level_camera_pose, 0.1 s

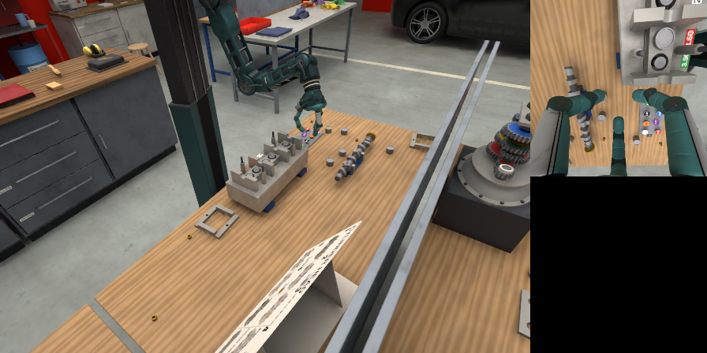R 145 602 985, -2 100 -4, -34 3 94, 48, tips 0 -32 153, 28 16 152, -28 16 152. Base. Camera 799, -4 65 76, 100 6 0
R536650496498600496466503594048t500500500i500500500m500500500 B500500500

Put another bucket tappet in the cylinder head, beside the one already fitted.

R547658498499600496466503594049
